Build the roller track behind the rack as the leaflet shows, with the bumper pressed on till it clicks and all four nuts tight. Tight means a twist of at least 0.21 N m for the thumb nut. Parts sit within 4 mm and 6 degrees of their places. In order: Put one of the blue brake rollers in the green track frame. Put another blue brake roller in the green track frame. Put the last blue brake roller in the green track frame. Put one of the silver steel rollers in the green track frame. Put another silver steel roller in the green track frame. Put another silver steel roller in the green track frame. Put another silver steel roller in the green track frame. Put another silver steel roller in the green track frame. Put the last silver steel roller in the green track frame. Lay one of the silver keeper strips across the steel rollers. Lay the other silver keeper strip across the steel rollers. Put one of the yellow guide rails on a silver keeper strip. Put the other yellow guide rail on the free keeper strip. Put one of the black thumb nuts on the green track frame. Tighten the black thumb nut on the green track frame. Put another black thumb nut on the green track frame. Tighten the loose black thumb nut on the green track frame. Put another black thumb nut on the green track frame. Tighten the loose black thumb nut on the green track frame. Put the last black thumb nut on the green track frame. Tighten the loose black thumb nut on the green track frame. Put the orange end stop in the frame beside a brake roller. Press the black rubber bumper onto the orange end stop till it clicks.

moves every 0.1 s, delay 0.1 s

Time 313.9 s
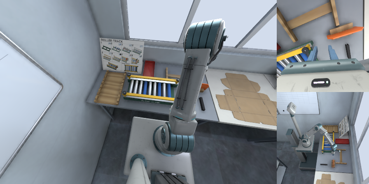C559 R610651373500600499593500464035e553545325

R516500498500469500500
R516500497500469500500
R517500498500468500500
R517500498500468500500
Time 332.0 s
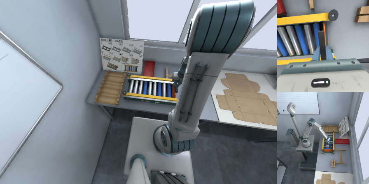C559 R574653353500600499599500485017e541529304

R500509500
R501507500
R500505500
hold
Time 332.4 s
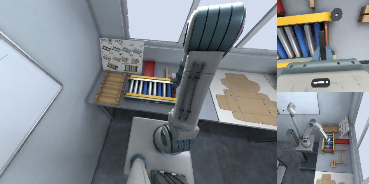C559 R573658354500600499599500485017e541531307

hold
hold
R501500500
R503501500
R505501499
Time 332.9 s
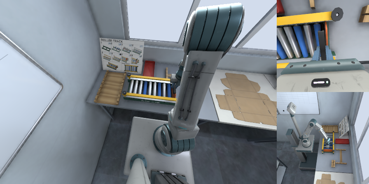C559 R573658354500600499599500485017e541531308

R506501499
R507501499
R506502499
R505503500
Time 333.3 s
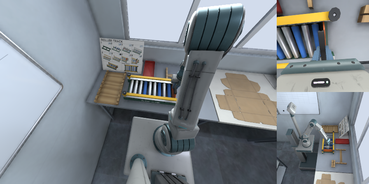C559 R575659353500600499599500485017e543532308

R505503500
R504504500
R502505500
R500506500
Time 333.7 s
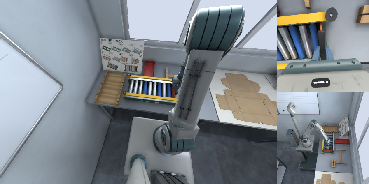C559 R577660353500600499599500485017e544532310

R500506500
R500506499
R500505500
R500505500
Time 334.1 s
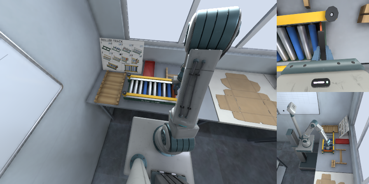C559 R577663353500600499599500486017e545534311

R500506500
R500506500
R500507500
R500500500
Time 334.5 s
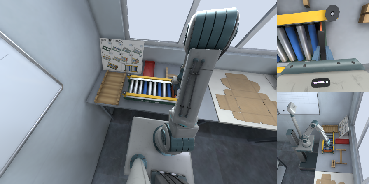C559 R577664353500600499599500485017e545534313

hold
hold
hold
hold
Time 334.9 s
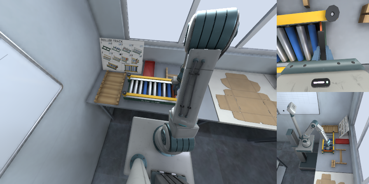C559 R577664353500600499599500485017e545534313

hold
R500498500
R500496500
R500496500
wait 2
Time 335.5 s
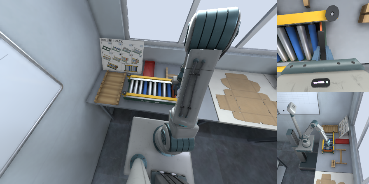C559 R577664353500600499599500486017e545534312

R500501500
R500503500
R500503500
hold
hold
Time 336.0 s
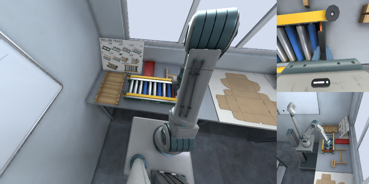C559 R577664353500600499599500485017e545534312

R500501500500500500517
hold
hold
hold
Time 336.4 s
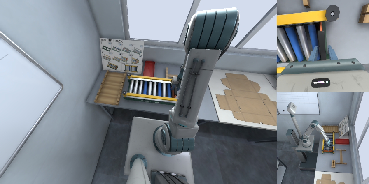C559 R577665353500600499599500485034e545534313

R500495500
R500487500
R500478500
R501470499
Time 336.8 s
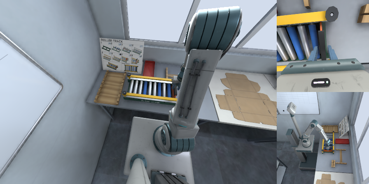C559 R577662353500600499599500486034e544533311

R503465499500500500510
R507462499
R511460499500500500519
R515457498
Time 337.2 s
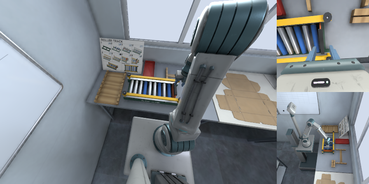C559 R579646353500600499599500485059e543528301

R517458497500499500512
R516464497
R512473498499500500505
R508482499
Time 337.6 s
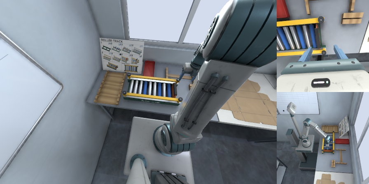C559 R585630352500600500599500486080e545524291

R504490500
R502496500
hold
hold
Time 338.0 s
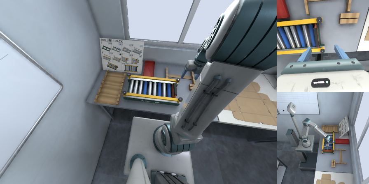C559 R587626351500600499599500486080e545523288

hold
hold
hold
hold
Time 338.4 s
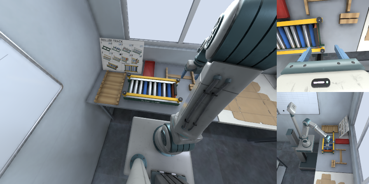C559 R587626351500600499599500486080e545523288

hold
hold
hold
hold
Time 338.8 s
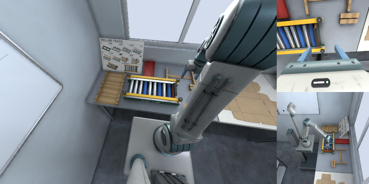C559 R587626351500600499599500486080e545523288

done
